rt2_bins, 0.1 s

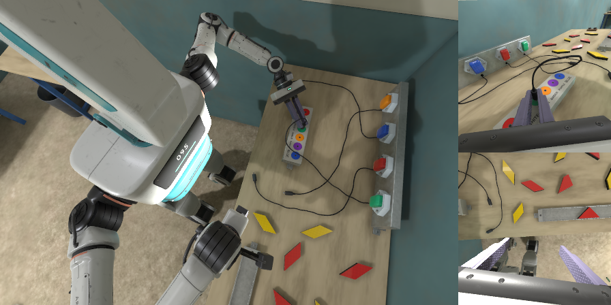R 351 -127 238, 0 0 -100, 0 -100 0, 128. L 386 391 66, 75 -46 -47, -52 -85 0, 14. Base. Camera 380 -81 861, -24 26 -94, 87 49 -8

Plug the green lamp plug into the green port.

0 128 128 128 128 128 128 0 127 128 125 128 128 128 255 128 128 128
